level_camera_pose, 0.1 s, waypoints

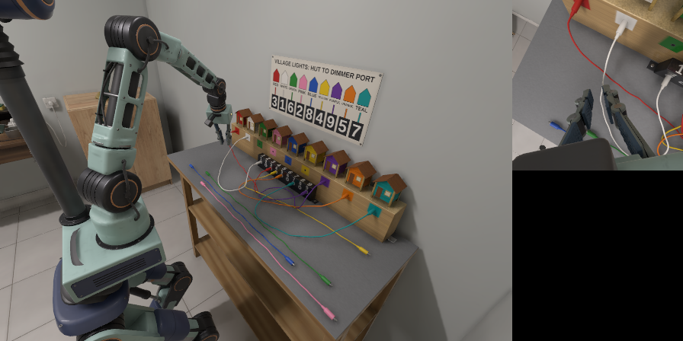R -133 467 1004, 6 94 34, 99 -1 -16, 21. Base. Camera 598, 1 53 85, 100 -2 0
R467617501506594534599499484021 B500500500

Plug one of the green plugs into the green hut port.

R463619493498594534600500506021 B500501500
